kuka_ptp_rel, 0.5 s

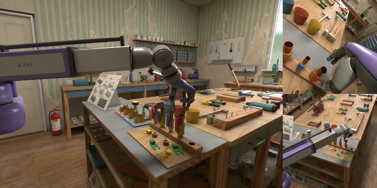R joints 41 94 164 21 -63 -37, 650 -422 161, 0 0 -100, 99 -15 0, 50, tips 15 15 122, 24 80 123, 6 80 123, -9 31 78, -18 32 70. Torso joints 677. Base. Camera 167 -767 323, 62 77 -18, 78 -63 0

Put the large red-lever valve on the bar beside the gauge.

PTP_REL {A1 0.11, A2 -3.31, A3 -2.3, A4 0.73, A5 3.04, A6 -1.51}
GRIP(38.8)
SET_thumb({thumb_x 0.0, thumb_y 7.0, thumb_z 0.0})
SET_index({index_x 0.1, index_y -3.3, index_z -0.1})
SET_middle({middle_x 0.0, middle_y -6.5, middle_z 0.0})
